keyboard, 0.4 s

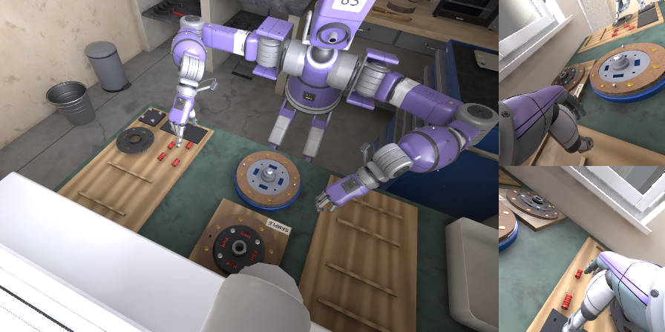R -176 646 606, 0 100 0, -37 0 -93, 70, tips 16 -11 123, 15 104 124, 7 43 74, -10 40 66. L 295 657 352, 0 100 0, 93 0 36, 43, tips 14 -18 124, 23 -75 126, 6 -76 126, -10 -40 66. Base. Camera 730, 6 80 59, 100 -7 0

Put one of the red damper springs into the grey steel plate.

R> f13 x8 thumb 0 8 1 index 0 -6 1
